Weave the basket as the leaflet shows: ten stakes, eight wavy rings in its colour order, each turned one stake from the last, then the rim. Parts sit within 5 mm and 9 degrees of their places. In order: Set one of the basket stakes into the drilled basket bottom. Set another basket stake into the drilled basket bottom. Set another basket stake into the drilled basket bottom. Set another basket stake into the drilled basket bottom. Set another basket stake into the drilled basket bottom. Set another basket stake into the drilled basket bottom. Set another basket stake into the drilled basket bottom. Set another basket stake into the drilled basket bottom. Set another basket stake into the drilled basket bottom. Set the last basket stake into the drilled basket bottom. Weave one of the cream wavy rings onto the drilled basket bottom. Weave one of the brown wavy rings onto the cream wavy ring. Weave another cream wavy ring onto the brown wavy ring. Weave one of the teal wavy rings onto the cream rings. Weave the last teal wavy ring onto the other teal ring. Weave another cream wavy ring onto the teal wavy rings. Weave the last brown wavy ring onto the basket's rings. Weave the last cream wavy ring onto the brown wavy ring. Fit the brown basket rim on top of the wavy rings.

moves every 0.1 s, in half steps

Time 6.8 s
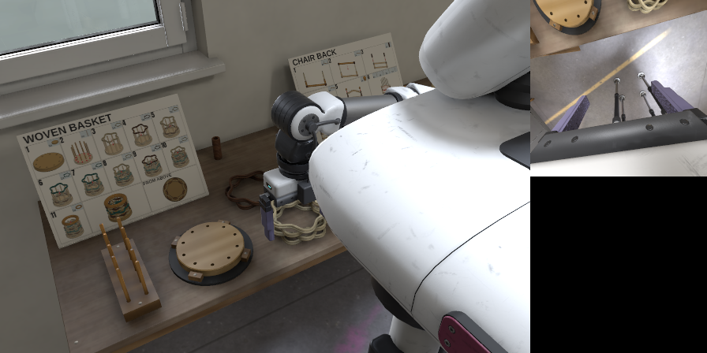C536 R510645407500600500588500547110e589610442

R500500500500500500460
R488502500500500500460e493484499
R470504500500502500460e483458498
R445508501e457450506
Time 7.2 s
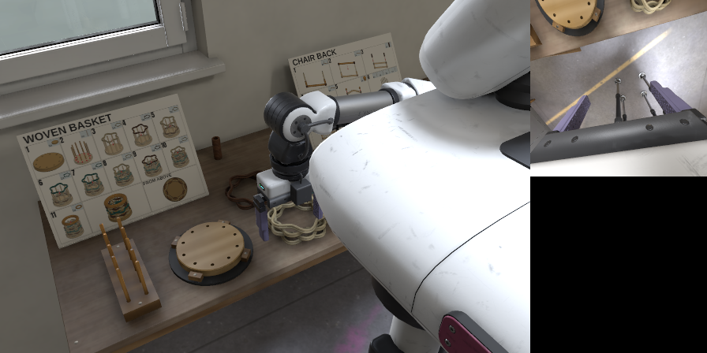C536 R506646407500600500589500546100e588606441

R423512502500502500460e426462519
R408516503501504502460e408474524
R402516504501504502460
R399514504501504502463
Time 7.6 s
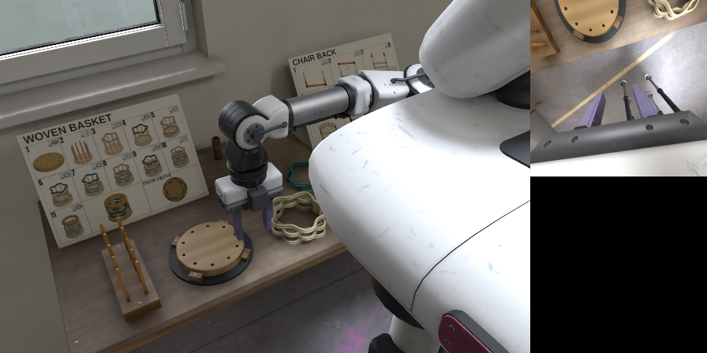C536 R487649408501600500590500544042e569600446

R398514502e394508516
R398516502501504502500e397514512
R401516503
R401514503501504502500
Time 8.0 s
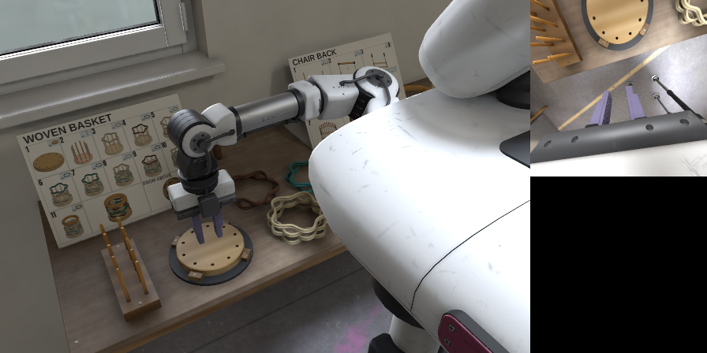C536 R465652408501600500591499542027e547601448

R398516502501504502500
R398516502501504502500
R399516504
R403514503501504502500
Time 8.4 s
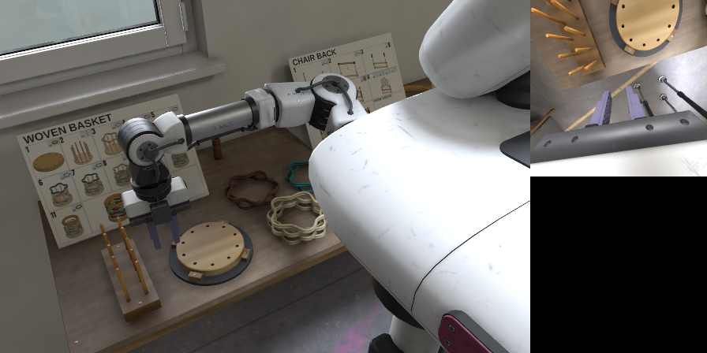C536 R444656409501600500592499539027e527602445

R408514503
R425510501501502502500
R446508502501502502500
R469504501
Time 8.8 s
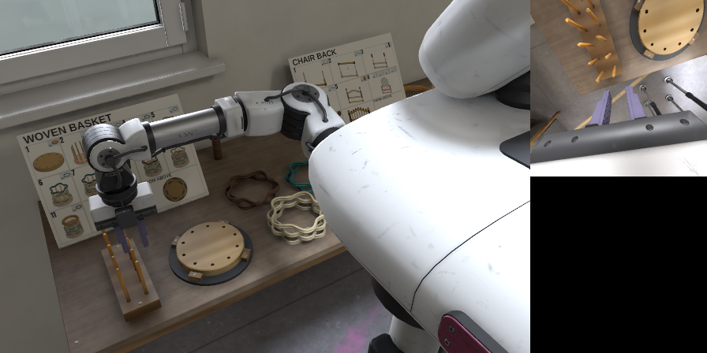C536 R429658410500600500593500537027e514604440

hold
hold
R500504500
R497520506
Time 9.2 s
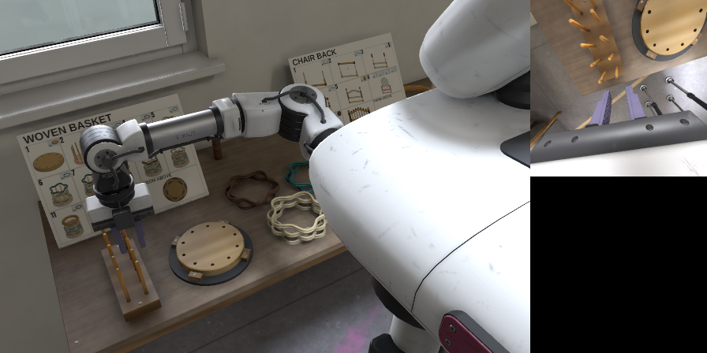C536 R429659410500600500593500538027e512604440

R494538510497500499500
R492552514
R492560514
R496566509
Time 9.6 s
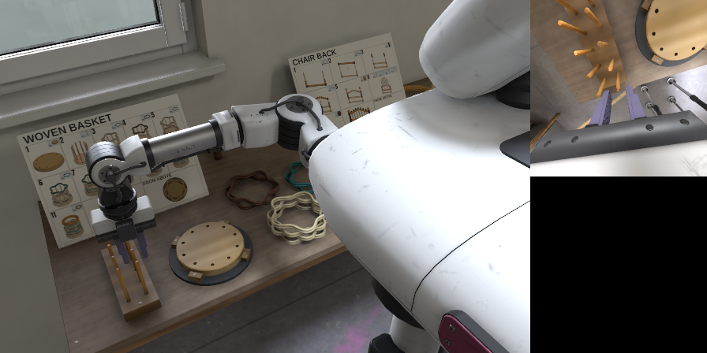C536 R427670413500600499593500537027e512610441

R499568503
R500558500
R499544498
R500522500
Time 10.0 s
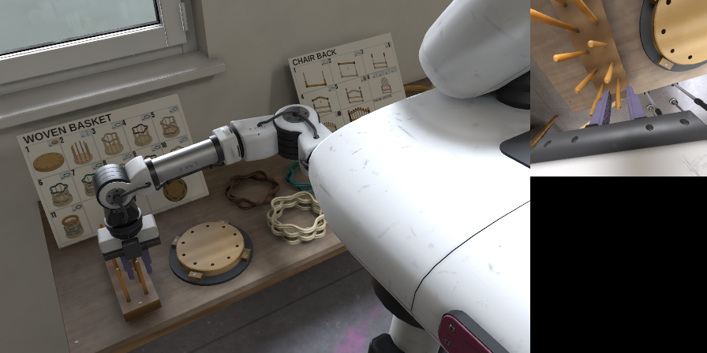C536 R427681413501600499593500537027e511616442

hold
R500500500
hold
R500500500500500500474
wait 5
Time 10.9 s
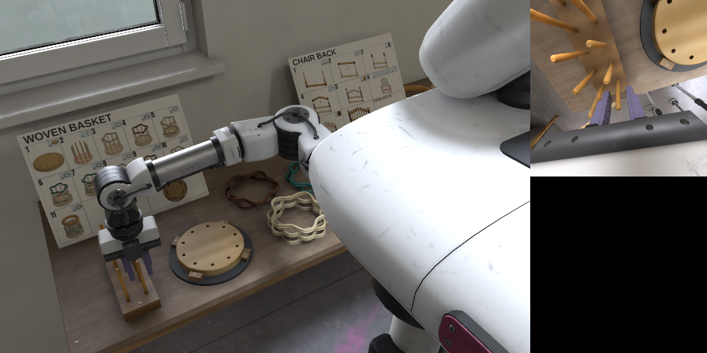C536 R427682413500600499593500537026e511616442

hold
hold
hold
hold
R500496500
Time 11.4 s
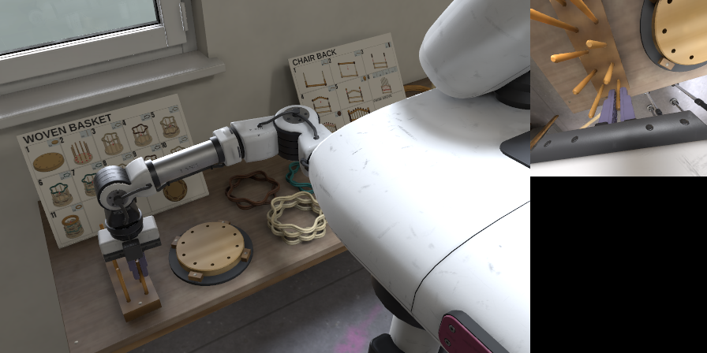C536 R427682413500600499593500537007e511616442

R500480500
R501458502
R505440504
R510434510
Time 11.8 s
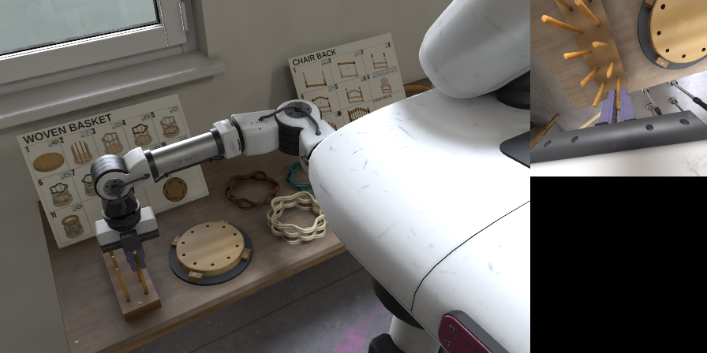C536 R427676413500600499593500537007e512612442

R528452526
R545474544
R563490559
R573496569
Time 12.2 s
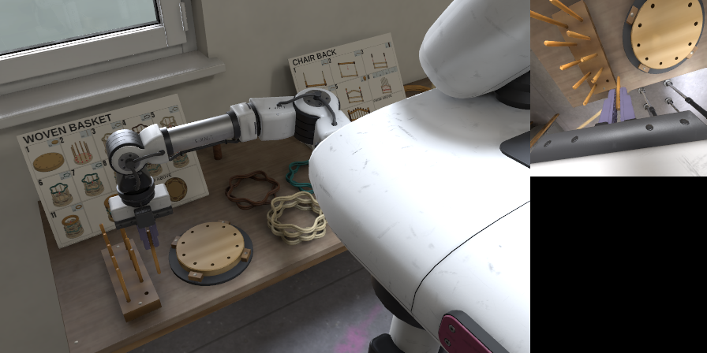C536 R436667421500600499593500537007e522609445

R578500573499500498500
R578502573
R578502573
R579500575
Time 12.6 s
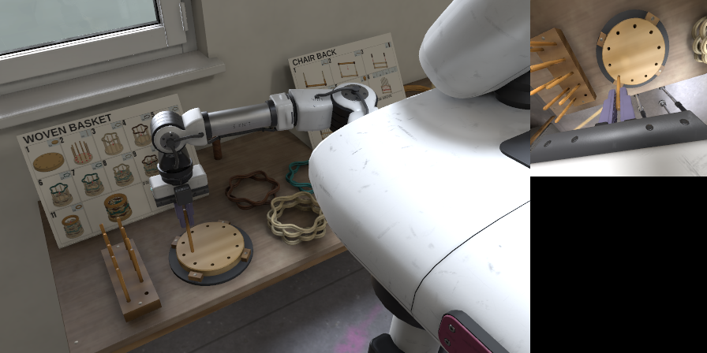C536 R453667437500600499593500537007e541609449

R579500575
R575502573
R567504563
R556510551
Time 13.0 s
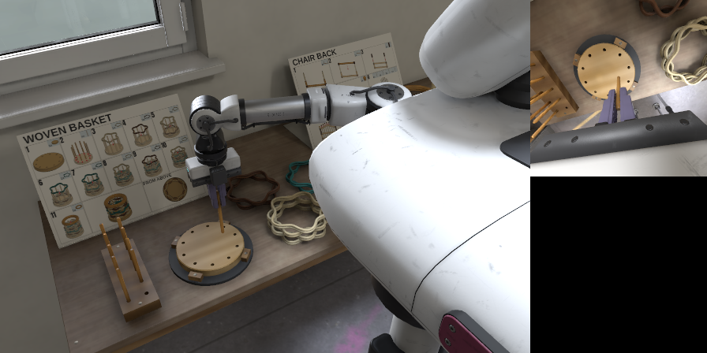C536 R469667452500600499593501537007e558610450

R534520532
R516528516
R506520506
hold
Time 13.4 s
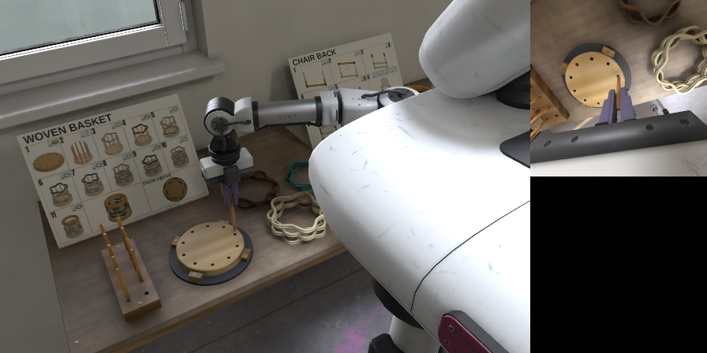C536 R474671457500600499593500537007e563612450

hold
R497508499
R496516497
R496522497
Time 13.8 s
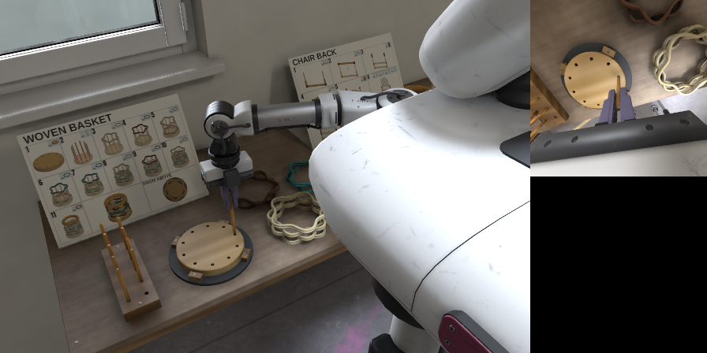C536 R474674456500600499593500537007e562613450

R499526498
R500526500
R501526502
R500514500
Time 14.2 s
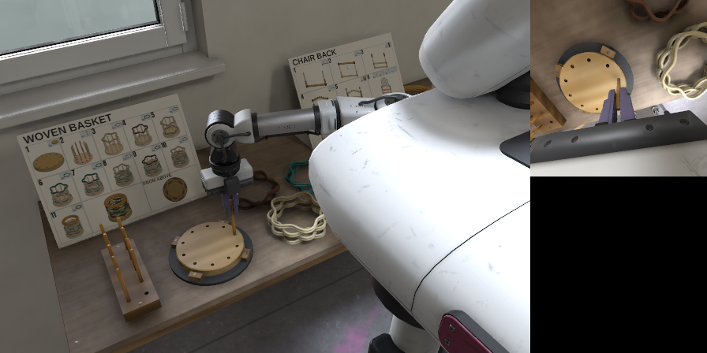C536 R474679456500600499593500537008e562616450

hold
R500504500
hold
R500504500500500500519
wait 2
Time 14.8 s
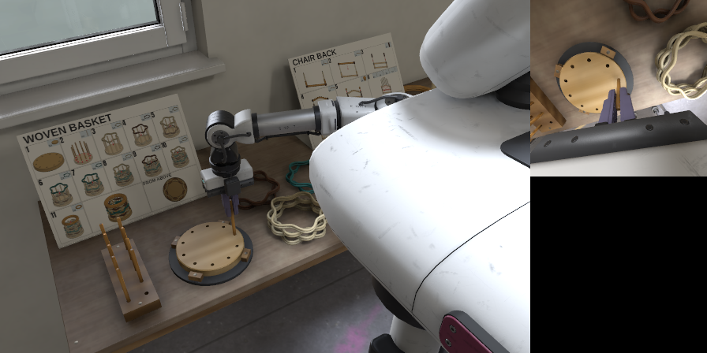C536 R474679456500600499593500537007e562616450

hold
hold
hold
R500496500
